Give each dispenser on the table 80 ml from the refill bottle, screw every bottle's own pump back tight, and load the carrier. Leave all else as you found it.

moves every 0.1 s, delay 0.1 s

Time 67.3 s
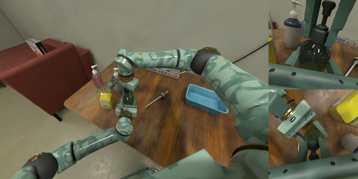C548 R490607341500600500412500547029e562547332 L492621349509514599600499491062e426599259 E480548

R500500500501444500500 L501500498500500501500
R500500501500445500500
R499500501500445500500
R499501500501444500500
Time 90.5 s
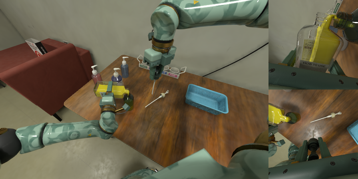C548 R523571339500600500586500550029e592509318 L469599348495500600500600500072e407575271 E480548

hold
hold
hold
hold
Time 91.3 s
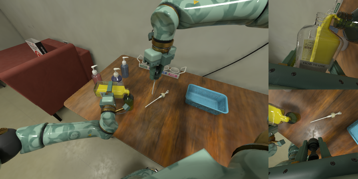C548 R523571339500600500586500550029e592509318 L469599348495500600500600501072e407575271 E480548

hold
hold
hold
hold
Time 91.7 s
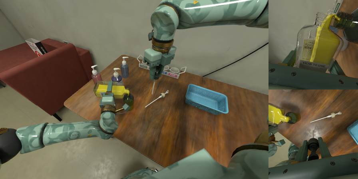C548 R523571339500600500586500550029e592509318 L469599348495500600500600501072e407575271 E480548

hold
hold
hold
L500501500500500497500
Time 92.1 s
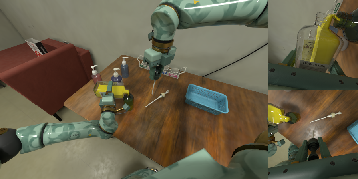C548 R523571339500600500586500550029e592509318 L469599348495500600500600501072e407575271 E480548

L499504500499500493500
L499506499499500490500
L499507499499500490500
L499505499500500494500
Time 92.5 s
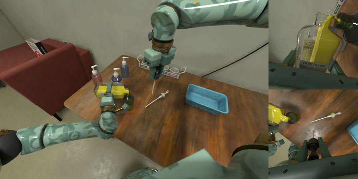C548 R523571339500600500586500550029e592509317 L469601348495501600509600499072e407577270 E480548

L500501500500500497500
L500499499
hold
L500500499500500499500
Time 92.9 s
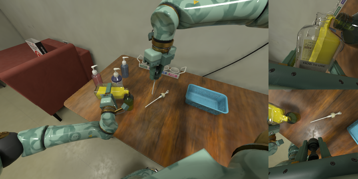C548 R523571339500600500586500550029e592509318 L468602348495502600516599499072e407578269 E480548

L500502500500500496500
L499506500499500489500
L497509499499500482500
L494512499498500477500
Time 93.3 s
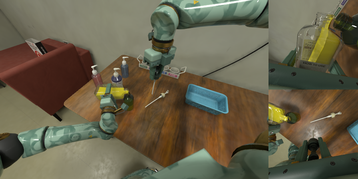C548 R523571339500600500586500550029e592509317 L468604348495504600527596498072e407580267 E480548

L492513500498501475500e494506491
L490512500498501473500e492505490
L490510500498500473500e492505489
L490508500498500473500
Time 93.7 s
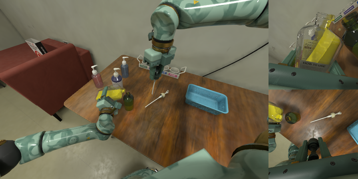C548 R523571339500600500586500550029e592509317 L465610348498508600561579495072e404583262 E480548

L492508500498500473500
L493506500498500473500
L495505499498500473500
L495502499498500473500
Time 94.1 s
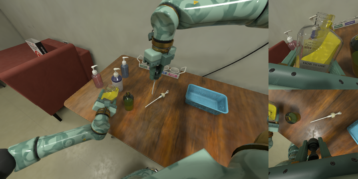C548 R523571339500600500586500550029e592509318 L462613349502512599587549493072e401586257 E480548

L496502500498500474500
L495503501498500476500
L493505502498499479500
L493507502499499485500
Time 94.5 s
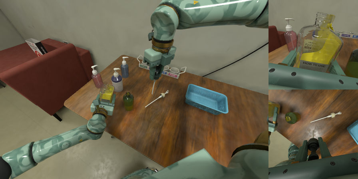C548 R523571339500600500586500550029e592509318 L460615349506514599599513492072e400588253 E480548

R498499499 L494508502500499490532
R490499500 L496507501
R479500501 L499505500
R464500504500501500500 L500503499
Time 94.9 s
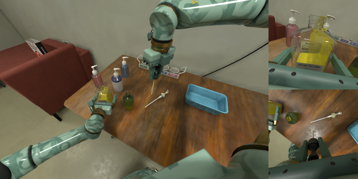C548 R521571339500600500586500550029e590508318 L457618350507513599600501493104e400590252 E480548

R452499505501502500500 L500501496
R446499505 L499498486
R448500504501501501500 L498496475e488499487
R460500503500501501500 L499495464
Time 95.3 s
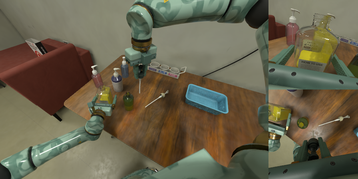C548 R503571340501600500587499549029e573507324 L457618348507514599600501493104e400590250 E480548

R473499502 L504495458500500499500
R487499501 L516497464
L529499476500501500500
L543501489
